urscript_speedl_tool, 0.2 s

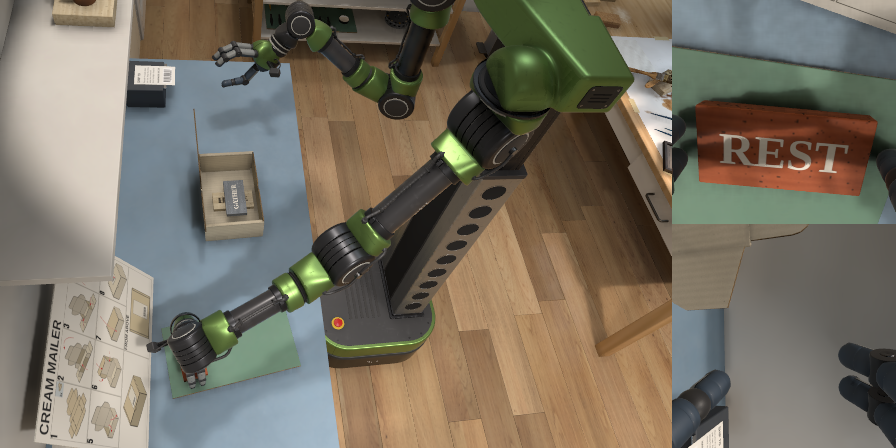R -118 1042 1084, -87 21 -45, -19 -98 -9, 69, tips 0 -44 146, 12 43 147, -12 43 147. L -125 1285 419, 0 100 -2, -35 2 94, 123, tips 0 70 146, 12 -70 147, -12 -70 148. Base. Camera 1313, 14 84 53, 99 -17 0

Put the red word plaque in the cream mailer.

speedl(in_tool([0.000, 0.000, 0.000, 0.00, 0.00, 0.00]), a=5) # right
rq_move(114) # right
set_thumb([0.000, 0.000, 0.000]) # right
set_index([0.000, 0.000, 0.000]) # right
set_middle([0.000, 0.000, 0.000]) # right
speedl(in_tool([0.001, -0.002, 0.005, 0.00, -0.01, 0.00]), a=5) # left
rq_move(35) # left
set_thumb([0.000, -0.027, 0.005]) # left
set_index([0.000, 0.023, 0.006]) # left
set_middle([0.000, 0.020, 0.006]) # left
set_base([0.000, 0.000, 0.00])
